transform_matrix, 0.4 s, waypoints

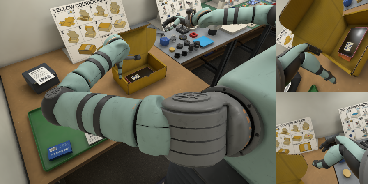R 659 -246 186, 37 76 -53, 90 -44 0, 40, tips 12 13 104, 18 65 106, 3 66 105. L 567 106 121, 1 0 -100, -94 33 0, 81, tips 13 9 104, 18 -86 105, 3 -87 105. Base. Camera -10 404 647, 57 -40 -72, -58 -82 0
right matrix: 0.236 0.898 0.371 0.659 0.476 -0.440 0.762 -0.246 0.847 -0.004 -0.531 0.186; gripper: 0.040; thumb: 0.012 0.013 0.104; index: 0.018 0.065 0.106; middle: 0.003 0.066 0.105
left matrix: -0.332 -0.943 0.005 0.567 -0.943 0.332 0.005 0.106 -0.006 -0.003 -1.000 0.121; gripper: 0.081; thumb: 0.013 0.009 0.104; index: 0.018 -0.086 0.105; middle: 0.003 -0.087 0.105
base: 0.000 0.000 0.000

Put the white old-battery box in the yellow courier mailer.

right matrix: 0.237 0.898 0.371 0.658 0.475 -0.440 0.762 -0.247 0.847 -0.004 -0.531 0.186; gripper: 0.039; thumb: 0.013 0.013 0.104; middle: 0.003 0.065 0.105
left matrix: -0.512 -0.859 -0.002 0.563 -0.859 0.512 0.000 0.180 0.001 0.002 -1.000 0.123; thumb: 0.013 0.011 0.103; index: 0.018 -0.090 0.104; middle: 0.003 -0.090 0.105
base: 0.001 0.000 0.000
